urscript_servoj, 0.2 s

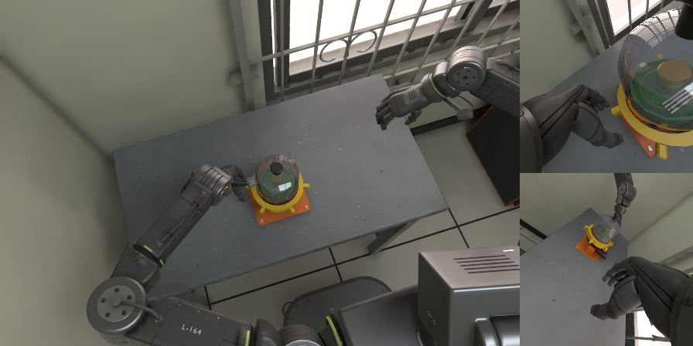R joints 87 58 -77 103 113 -70 -37, 484 -176 197, 0 0 -100, 17 99 0, 44, tips 12 11 105, 18 68 106, 3 68 105, -10 68 102, -23 70 92. L joints 109 63 -122 114 85 -49 52, 475 221 90, -30 -21 -93, -95 12 28, 52, tips 13 -8 105, 18 -71 106, 3 -74 105, -11 -74 102, -22 -72 92. Torso joints 665. Base. Camera 128 219 1044, 37 -5 -93, -29 -96 -6
servoj([1.5198, 1.0209, -1.3526, 1.8059, 1.9651, -1.2165, -0.6500]) # right
rq_move(115) # right
set_thumb([0.012, 0.011, 0.105]) # right
set_index([0.018, 0.068, 0.106]) # right
set_middle([0.003, 0.068, 0.105]) # right
set_ring([-0.010, 0.068, 0.102]) # right
set_little([-0.023, 0.070, 0.092]) # right
servoj([1.9048, 1.0937, -2.1295, 1.9918, 1.4824, -0.8614, 0.9032]) # left
rq_move(91) # left
set_thumb([0.013, -0.008, 0.105]) # left
set_index([0.018, -0.071, 0.106]) # left
set_middle([0.003, -0.074, 0.105]) # left
set_ring([-0.011, -0.074, 0.102]) # left
set_little([-0.022, -0.072, 0.092]) # left
set_torso([0.665])
set_base([0.000, 0.000, 0.0000])

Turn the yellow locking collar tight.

servoj([1.5192, 1.0188, -1.3535, 1.8029, 1.9640, -1.2165, -0.6511]) # right
rq_move(114) # right
set_thumb([0.013, 0.011, 0.105]) # right
set_index([0.018, 0.069, 0.106]) # right
set_middle([0.003, 0.067, 0.105]) # right
set_ring([-0.010, 0.069, 0.102]) # right
set_little([-0.023, 0.069, 0.092]) # right
servoj([1.8181, 0.9355, -2.0495, 1.7869, 1.7135, -0.8786, 0.5212]) # left
rq_move(124) # left
set_thumb([0.013, -0.012, 0.105]) # left
set_index([0.018, -0.069, 0.106]) # left
set_middle([0.003, -0.072, 0.105]) # left
set_little([-0.023, -0.076, 0.091]) # left
set_base([0.000, 0.000, 0.0003])
